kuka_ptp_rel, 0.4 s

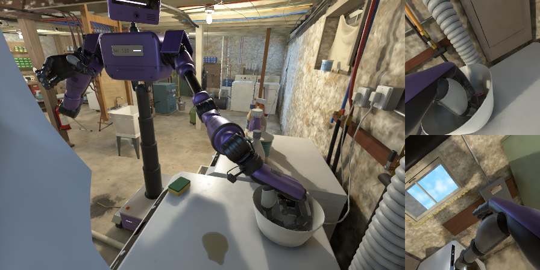R joints 35 13 -43 146 0 -96 111, 608 14 1507, 44 82 -36, 88 -48 -3, 168, tips 26 -19 216, 37 182 218, 7 183 219, -22 184 213, -49 181 180. L joints 35 35 10 49 -21 -65 75, 757 1096 1033, 14 21 -97, 5 -98 -21, 0, tips 30 -63 196, 31 -96 199, 11 -76 118, -18 -72 105, -38 -71 95. Torso joints 780. Camera 1301 957 1585, -88 -29 -38, -32 95 1

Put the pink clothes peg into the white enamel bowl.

R: PTP_REL {A1 -0.18, A2 0.14, A3 0.01, A4 0.14, A5 0.12, A6 0.39, A7 -0.03}
L: PTP_REL {A1 -1.38, A2 0.48, A3 -0.89, A4 5.45, A5 0.64, A6 -3.97, A7 -0.50}
L: GRIP(10.8)
L: SET_thumb({thumb_x -0.2, thumb_y 11.7, thumb_z 0.0})
L: SET_index({index_x -1.9, index_y -15.4, index_z -1.1})
L: SET_middle({middle_x 0.3, middle_y 0.0, middle_z 4.2})
L: SET_ring({ring_x 0.1, ring_y 0.0, ring_z 2.9})
L: SET_little({little_x -0.1, little_y 2.3, little_z 3.9})
SET_torso({t1 1.4})
